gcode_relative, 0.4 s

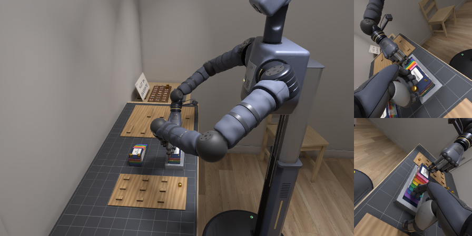R 424 -122 53, 1 2 -100, 4 100 2, 68, tips 15 5 124, 24 88 126, 6 88 125, -10 41 66, -22 39 59. L 451 72 91, 0 -1 -100, 22 98 -1, 18, tips 15 -30 124, 24 -64 125, 6 -64 126, -10 -40 66, -21 -39 59. Base. Camera 390 1066 802, 3 -88 -47, -100 -3 0

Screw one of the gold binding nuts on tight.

T1 G91 G1 X0.0 Y0.0 Z0.0 A0.0 B0.0 C0.0 S68.8
T1 M100 (index) 0.1 -0.7 -1.1
T2 G91 G1 X0.0 Y0.0 Z0.0 A0.0 B0.0 C0.0 S0.0
T2 M100 (thumb) 1.1 -2.9 -0.8
T2 M100 (index) -0.9 0.8 0.1
T2 M100 (middle) 0.0 1.6 -0.8
